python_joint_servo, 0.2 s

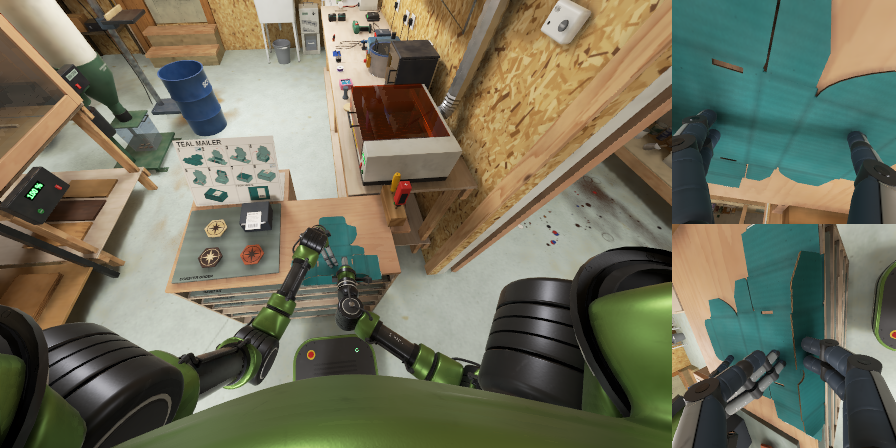R joints -51 -25 111 -70 -55 -98, 391 -64 940, 52 -3 -85, -85 5 -52, 40, tips 0 -29 146, 12 27 147, -12 29 147. L joints -27 4 88 -15 -53 -132, 515 -13 895, 3 -28 -96, 98 18 -2, 126, tips 0 79 143, 12 -79 144, -12 -77 144. Torso joints 770. Base. Camera 98 -6 1761, 53 -5 -85, -9 -100 0
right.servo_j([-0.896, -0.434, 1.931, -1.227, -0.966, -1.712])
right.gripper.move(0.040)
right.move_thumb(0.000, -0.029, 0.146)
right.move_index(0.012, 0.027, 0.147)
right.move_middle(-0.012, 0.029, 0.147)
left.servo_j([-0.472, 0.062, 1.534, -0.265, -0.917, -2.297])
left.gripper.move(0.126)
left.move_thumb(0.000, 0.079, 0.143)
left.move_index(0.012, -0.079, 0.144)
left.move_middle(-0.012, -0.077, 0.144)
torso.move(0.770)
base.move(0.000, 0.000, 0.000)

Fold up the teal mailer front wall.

right.servo_j([-0.884, -0.435, 1.968, -1.088, -0.987, -1.819])
right.gripper.move(0.033)
right.move_thumb(0.000, -0.024, 0.146)
right.move_index(0.012, 0.025, 0.146)
right.move_middle(-0.012, 0.025, 0.146)
left.servo_j([-0.475, 0.054, 1.515, -0.271, -0.892, -2.292])
left.gripper.move(0.125)
left.move_thumb(0.000, 0.073, 0.146)
left.move_index(0.012, -0.071, 0.147)
left.move_middle(-0.012, -0.078, 0.144)
